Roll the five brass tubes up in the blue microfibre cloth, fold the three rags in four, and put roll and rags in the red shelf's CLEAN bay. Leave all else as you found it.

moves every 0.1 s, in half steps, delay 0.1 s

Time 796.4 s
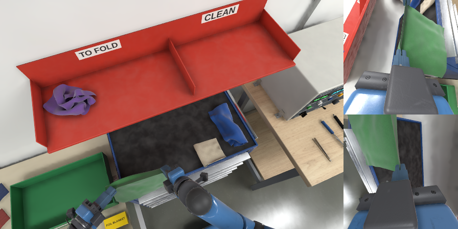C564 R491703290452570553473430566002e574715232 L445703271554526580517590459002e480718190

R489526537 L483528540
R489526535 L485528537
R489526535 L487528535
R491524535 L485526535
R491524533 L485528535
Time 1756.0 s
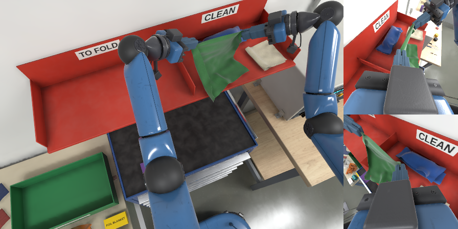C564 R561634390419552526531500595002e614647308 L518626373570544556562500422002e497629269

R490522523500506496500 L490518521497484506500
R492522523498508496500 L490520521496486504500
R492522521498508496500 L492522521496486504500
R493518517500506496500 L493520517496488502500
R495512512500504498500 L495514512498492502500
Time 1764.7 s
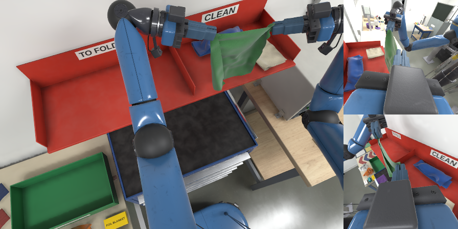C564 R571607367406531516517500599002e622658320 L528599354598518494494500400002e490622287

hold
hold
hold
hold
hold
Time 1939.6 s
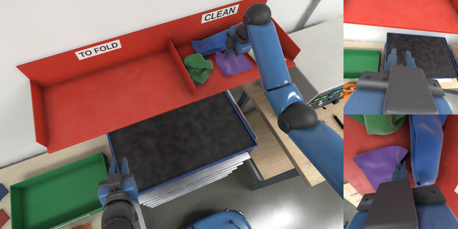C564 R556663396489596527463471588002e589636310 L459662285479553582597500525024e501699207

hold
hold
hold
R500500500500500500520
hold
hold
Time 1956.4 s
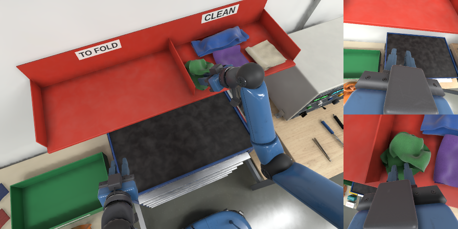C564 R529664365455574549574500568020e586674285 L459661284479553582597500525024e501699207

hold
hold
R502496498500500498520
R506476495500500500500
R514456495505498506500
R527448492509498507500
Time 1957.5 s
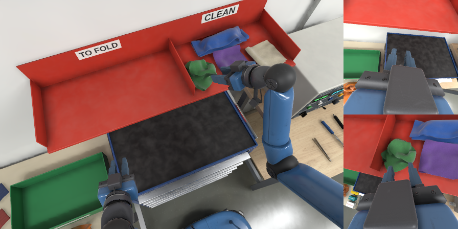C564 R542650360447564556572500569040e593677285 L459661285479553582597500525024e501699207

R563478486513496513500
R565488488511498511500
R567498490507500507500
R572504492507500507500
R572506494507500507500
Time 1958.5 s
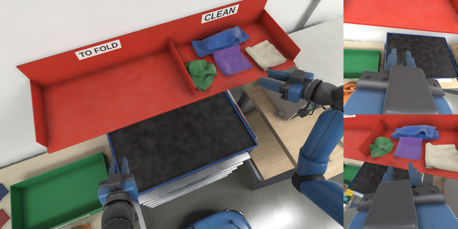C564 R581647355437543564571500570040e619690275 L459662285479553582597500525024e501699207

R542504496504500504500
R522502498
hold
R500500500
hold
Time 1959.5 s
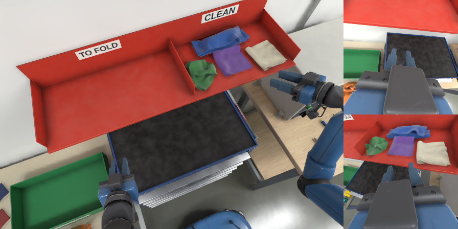C564 R588648356437541566573500568048e622691273 L459661285479553582597500525024e501699207

R453502540489516491500
R453500538489516491500
R455500536489516491500
R457502536489516491500
R459504538487516491500
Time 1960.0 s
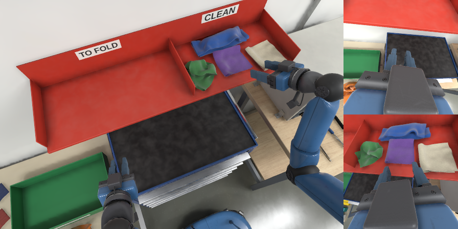C564 R575649367451553569582500557060e611684282 L459662285479553582597500525024e501699207

R459508540487514491500
R464514541485514491500
R466520543481514490500
R468522541479512490500
R469524539481512492500
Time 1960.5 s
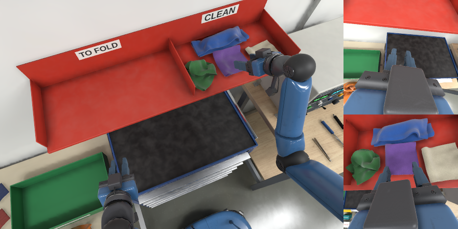C564 R564653378466567566589500545060e600674291 L459662285479553582597500525024e501699207

R475532532485510493500
R482538526491506495500
R489536515496502498500
R497532506
R502518502
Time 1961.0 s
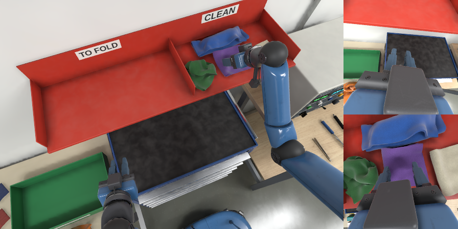C564 R558662387475577559592500539060e595668295 L459662285479553582597500525024e501699207

R502504500
hold
hold
hold
R502506500
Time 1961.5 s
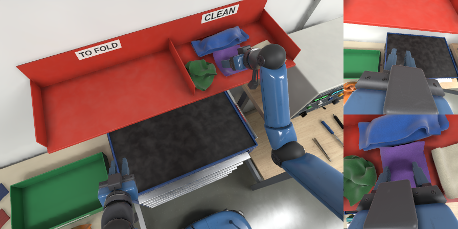C564 R558664387475576560592500539060e595669294 L459662285479553582597500525024e501699207

R502510500
R500512500
R500514500
R500516502498500498500
R502514500
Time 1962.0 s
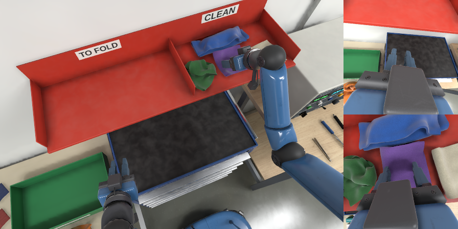C564 R558664387475575560592500538060e595669294 L459661284479553582597500525024e501699207

R504514496
R505514491
R507514487
R507514487
R507512487
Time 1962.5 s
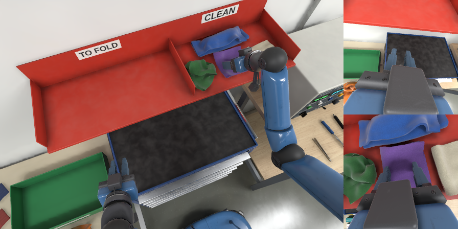C564 R558664385475575561592500538060e595671293 L459662285479553582597500525024e501699207

R507512487
R507512489
R507512489
hold
hold
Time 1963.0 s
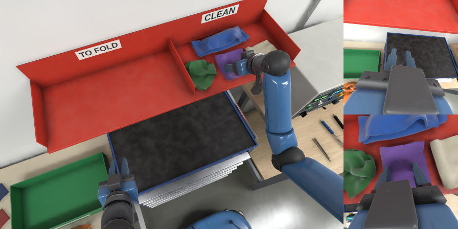C564 R560664382475576560592500538060e596673291 L459661285479553582597500525024e501699207

hold
R502498500496498498490
R500482500496496496490
R494462501498496496490
R484452495498494498500
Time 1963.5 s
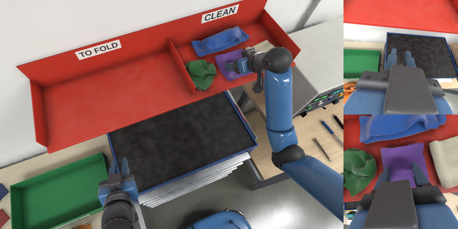C564 R560661382475577558592500540055e596671292 L459662285479553582597500525024e501699207

R467458493498492498474
R451470492496490498500
R441478493496490498500
R439482495498490498500
R439488493498490498500
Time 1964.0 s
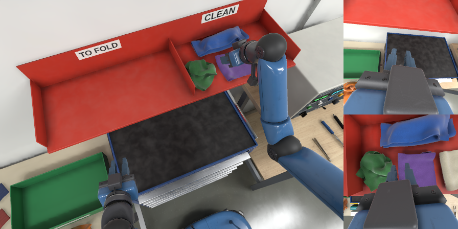C564 R548652380472579554588499547024e589662297 L459661285479553582597500525024e501699207

R441494493496490498500
R441502491494488499500
R441506489494488497500
R443512489496490496500
R447518491496490496500
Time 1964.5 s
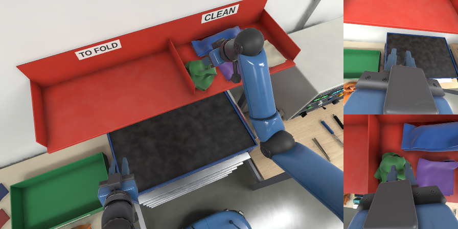C564 R531652378469583547583499556024e581655297 L459662285479553582597500525024e501699207

R465532495
R482544498
R496546500
R500534502
R502518500
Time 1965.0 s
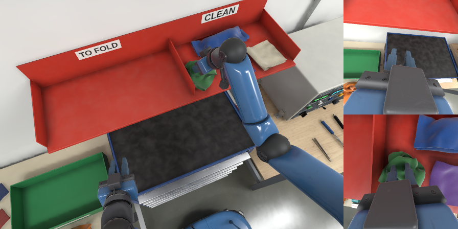C564 R524662377468584544581499559024e578657295 L459662285479553582597500525024e501699207

R500504498500498500500
R500502498
hold
hold
hold
R500504500
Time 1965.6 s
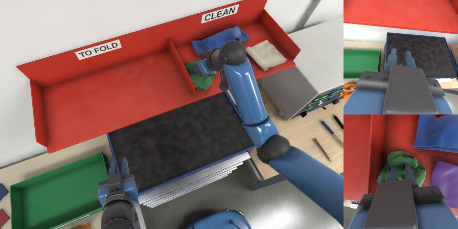C564 R524663377468584544580499560024e579658294 L459662285479553582597500525024e501699207

R500508500
R500512500
R500514500
R500516502
R500516502
hold
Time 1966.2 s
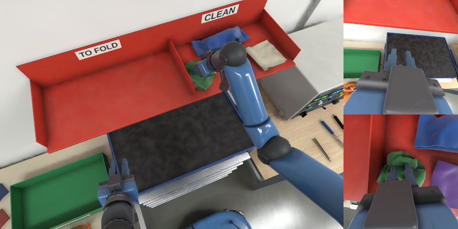C564 R524664377467583545580499560024e579658294 L459661284479553582597500525024e501699207

hold
R500516502496500498528
hold
R500514502
hold
R500512502
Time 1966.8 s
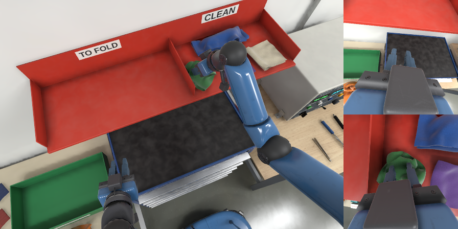C564 R524664377467583544580500560039e579658294 L459661284479553582597500525024e501699207

hold
hold
R498512500500500498500
hold
hold
hold
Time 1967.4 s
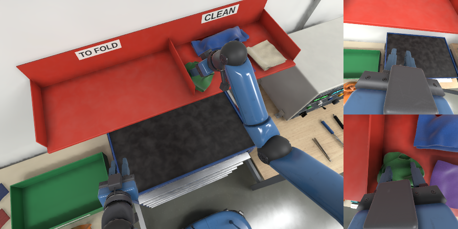C564 R525664377467583544580500560050e579658294 L459661285479553582597500525024e501699207

hold
R498494498502500500510
R500476496504500502500
R505452493509500505500
R515440489511500509500
R534450481513496511500
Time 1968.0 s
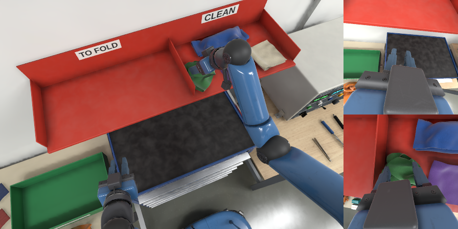C564 R525657376464580548580500560060e579659294 L459662285479553582597500525024e501699207

R550464473515494513500
R557472469515494513500
R559476469515492513500
R559480469515492513500
R559480469515492513500
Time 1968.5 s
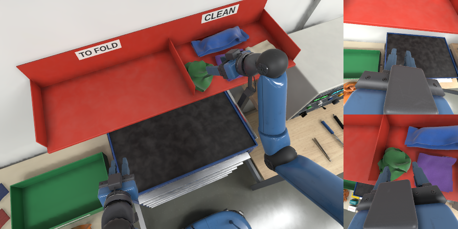C564 R540648368452568556577500564060e588669291 L459661285479553582597500525024e501699207

R560480471515494513500
R562484470515494513500
R564494472511496509500
R568502476507498507500
R568506478507498507500
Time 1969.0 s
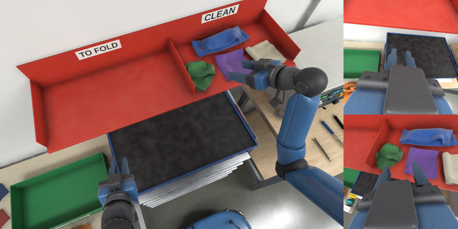C564 R557644360443554562573500568060e601680285 L459662285479553582597500525024e501699207

R568508480507498507500
R566508478507498505500
R568508478507498505500
R568508478507498507500
R568508478507498507500
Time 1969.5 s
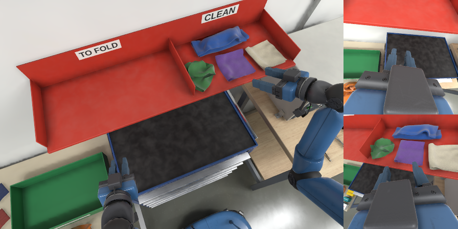C564 R576646354439546564572500569060e615688278 L459662285479553582597500525024e501699207

R568508478507498505500
R566506478507498505500
R555506483505500506500
R539504486504500504500
R519502492
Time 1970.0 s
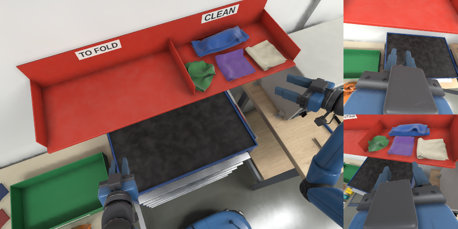C564 R594648349436539566572500570060e625693269 L459661285479553582597500525024e501699207

hold
hold
hold
hold
R491498511498502498500
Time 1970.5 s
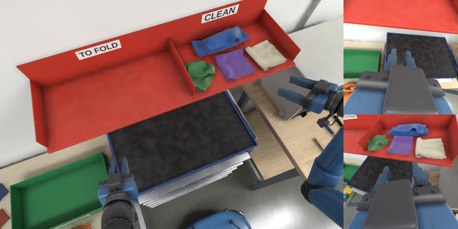C564 R595648348435538566571499570060e627694268 L459662285479553582597500525024e501699207

R480498524494506497500
R467496535491510495500
R460496542489512493500
R456494546489512491500
R456494546489512491500
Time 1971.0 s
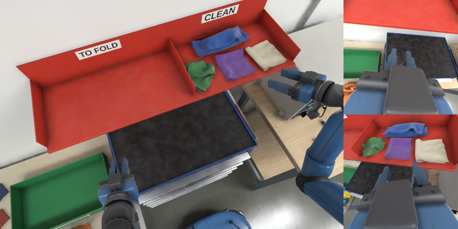C564 R587648357443546568577501564060e622690275 L459662285479553582597500525024e501699207

R458494544489514491500
R460494544487514491500
R460494542487512491500
R458494544489512491500
R460500544487512491500
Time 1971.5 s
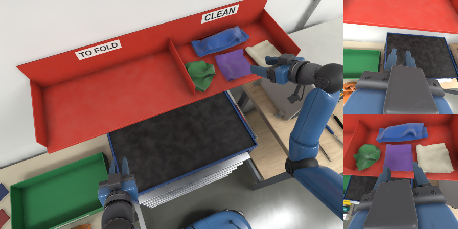C564 R575646369455559568584501555060e610680287 L459662285479553582597500525024e501699207

R460506544483512489500
R462510546479512488500
R464512545477510488500
R466514545475510488500
R466516543475510488500
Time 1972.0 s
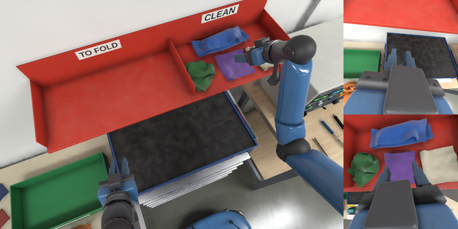C564 R564649382470575559589501545060e599667297 L459662285479553582597500525024e501699207

R468518541477510488500
R471522537479508490500
R478536528487504493500
R485550517
R493548511
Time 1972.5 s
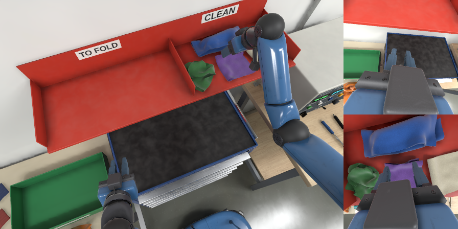C564 R556657392481587545592500539060e591651305 L459662285479553582597500525024e501699207

R499536508
R500518504
R500506500
hold
hold
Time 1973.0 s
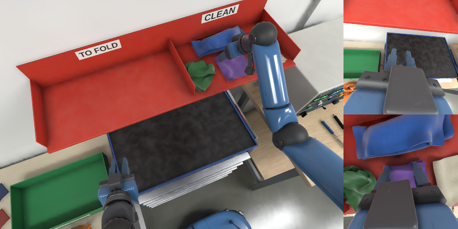C564 R555663394480587546592500539060e591654303 L459662285479553582597500525024e501699207

hold
R502500500
R502504500
R502506500
R500508500
R500512500
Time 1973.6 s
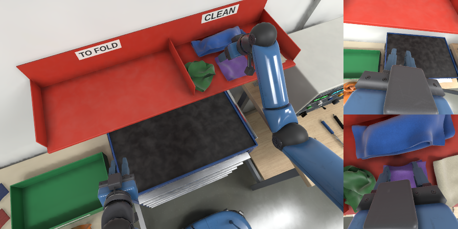C564 R555664394480587546592500539060e591654303 L459662285479553582597500525024e501699207

R500514500
R500516500
R500516504
R499514506
R497514508
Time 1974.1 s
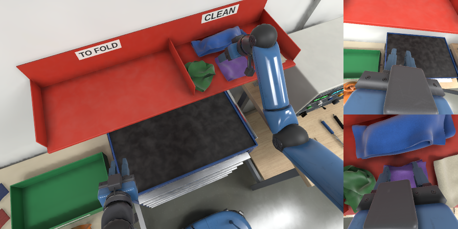C564 R555664394480586547592501539060e592655303 L459661284479553582597500525024e501699207

R497514510
hold
hold
hold
R500498504502502500510
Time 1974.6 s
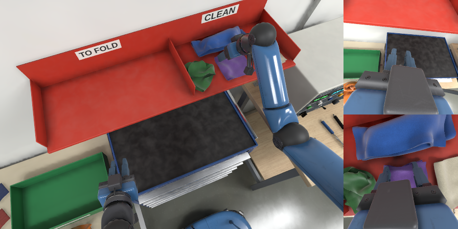C564 R555664394480586546592501539060e591654303 L459661284479553582597500525024e501699207

R500480502504502502500
R504458496508500501500
R509444487512498503500
R520452472515494507500
R530464459519490510500
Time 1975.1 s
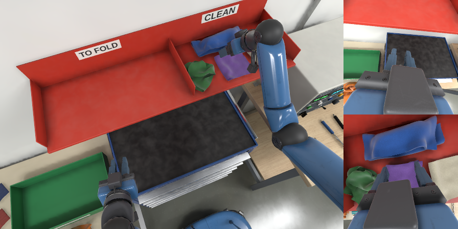C564 R556655393477582552592500540070e592655303 L459662285479553582597500525024e501699207

R536474455521486510500
R538478454519486510500
R538478454519486512500
R536480453519486512500
R536482453519486510500
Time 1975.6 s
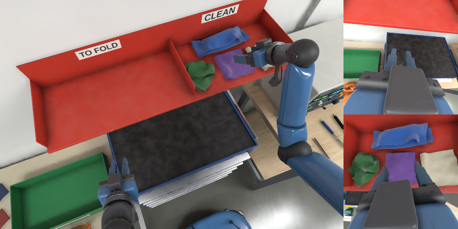C564 R566648380462568563586501551070e601669296 L459662285479553582597500525024e501699207

R538484450519486510500
R542492450515488511500
R544502452511490509500
R546506454509490509500
R546508454509490509500
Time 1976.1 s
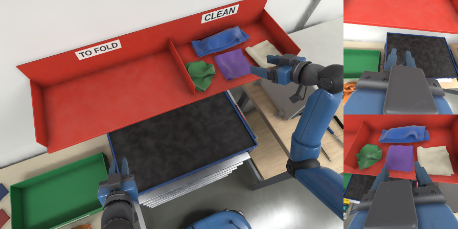C564 R578646367449554567580500560070e612681287 L459662285479553582597500525024e501699207

R544508454511490507500
R544508454511490509500
R546506452509490509500
R544506454509490507500
R535506463509492507500
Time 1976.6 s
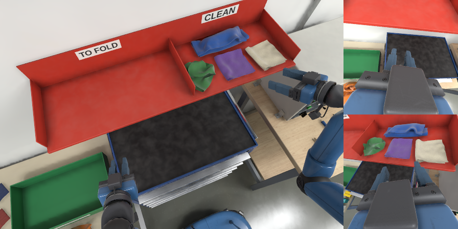C564 R591648354439543567574500567070e623690274 L459662285479553582597500525024e501699207

R526504472507494505500
R513502485
hold
hold
hold
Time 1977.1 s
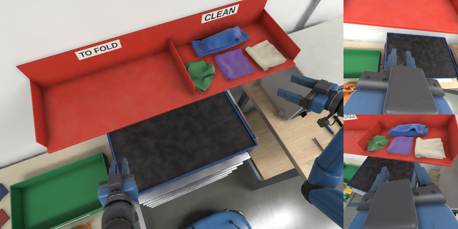C564 R595648348436538566572500570070e627694268 L459662285479553582597500525024e501699207

R502500500
hold
hold
hold
hold
